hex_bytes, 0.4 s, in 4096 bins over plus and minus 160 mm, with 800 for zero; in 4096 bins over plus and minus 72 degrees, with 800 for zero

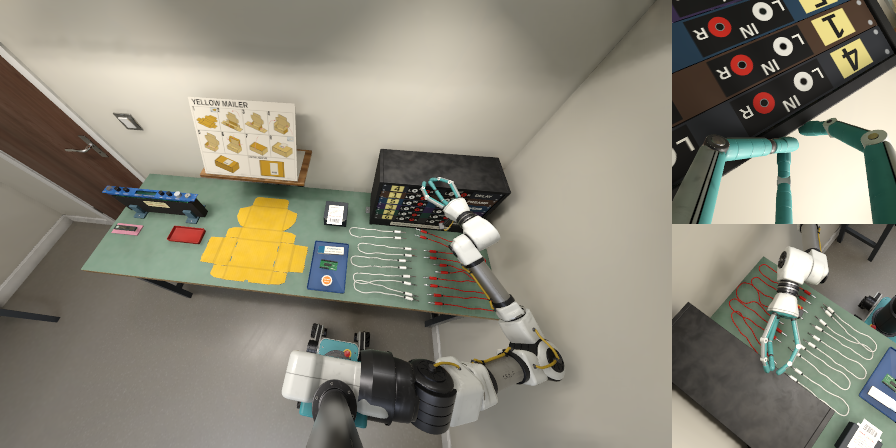R 378 696 601, -28 23 93, -52 -85 5, 17, tips 0 11 192, 18 14 200, -9 5 200. Base. Camera 1862, 0 86 51, 100 0 0

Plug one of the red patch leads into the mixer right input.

9163816A99C38BD7F8F818007E780D75F83D7DF83D7977DD7FB809800
